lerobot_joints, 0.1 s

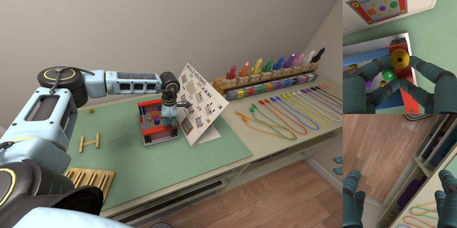R joints -25 119 31 107 115 -85 -46, 431 -339 274, 0 0 -100, 24 97 0, 112, tips 19 -66 131, 19 66 131, -19 66 131, -19 -66 131. L joints 94 50 -104 96 -89 79 -104, 498 236 115, 0 1 -100, -86 -51 0, 20, tips 20 18 130, 19 -19 131, -19 -5 126, -19 5 126. Torso joints 701. Base. Head 27 45. Camera 125 37 603, 63 32 -71, 45 -89 0
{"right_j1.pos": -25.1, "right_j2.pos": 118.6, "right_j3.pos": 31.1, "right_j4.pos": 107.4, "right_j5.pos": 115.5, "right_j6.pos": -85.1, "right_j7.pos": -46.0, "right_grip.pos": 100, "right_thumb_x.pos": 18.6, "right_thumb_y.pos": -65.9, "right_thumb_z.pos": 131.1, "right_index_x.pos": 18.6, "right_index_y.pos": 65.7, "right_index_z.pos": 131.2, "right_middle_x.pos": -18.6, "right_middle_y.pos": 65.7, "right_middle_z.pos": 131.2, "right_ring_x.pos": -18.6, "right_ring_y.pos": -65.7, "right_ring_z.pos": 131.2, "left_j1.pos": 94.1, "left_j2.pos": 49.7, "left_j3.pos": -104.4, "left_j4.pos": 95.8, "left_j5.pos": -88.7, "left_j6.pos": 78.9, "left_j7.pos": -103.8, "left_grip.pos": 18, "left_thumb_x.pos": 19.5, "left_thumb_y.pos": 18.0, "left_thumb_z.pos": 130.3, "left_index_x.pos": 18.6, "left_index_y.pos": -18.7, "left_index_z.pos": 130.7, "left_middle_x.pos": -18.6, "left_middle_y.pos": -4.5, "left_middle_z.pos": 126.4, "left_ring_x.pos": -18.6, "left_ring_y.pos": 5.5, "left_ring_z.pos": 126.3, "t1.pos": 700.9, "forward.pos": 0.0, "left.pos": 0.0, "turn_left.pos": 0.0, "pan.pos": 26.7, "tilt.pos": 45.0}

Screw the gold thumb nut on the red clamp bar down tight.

{"right_j1.pos": -25.3, "right_j2.pos": 118.6, "right_j3.pos": 31.1, "right_j4.pos": 107.3, "right_j5.pos": 115.5, "right_j6.pos": -85.0, "right_j7.pos": -46.1, "right_grip.pos": 100, "right_thumb_x.pos": 18.6, "right_thumb_y.pos": -65.8, "right_thumb_z.pos": 131.2, "right_index_x.pos": 18.6, "right_index_y.pos": 65.7, "right_index_z.pos": 131.2, "right_middle_x.pos": -18.6, "right_middle_y.pos": 65.7, "right_middle_z.pos": 131.2, "right_ring_x.pos": -18.6, "right_ring_y.pos": -65.7, "right_ring_z.pos": 131.2, "left_j1.pos": 93.9, "left_j2.pos": 49.5, "left_j3.pos": -104.3, "left_j4.pos": 96.1, "left_j5.pos": -88.9, "left_j6.pos": 78.9, "left_j7.pos": -97.1, "left_grip.pos": 5, "left_thumb_x.pos": 18.9, "left_thumb_y.pos": -8.8, "left_thumb_z.pos": 117.6, "left_index_x.pos": 18.6, "left_index_y.pos": 18.8, "left_index_z.pos": 108.0, "left_middle_x.pos": -18.6, "left_middle_y.pos": 18.3, "left_middle_z.pos": 111.1, "left_ring_x.pos": -18.6, "left_ring_y.pos": -17.4, "left_ring_z.pos": 111.0, "t1.pos": 701.0, "forward.pos": 0.2, "left.pos": -0.1, "turn_left.pos": 0.0, "pan.pos": 26.7, "tilt.pos": 45.0}
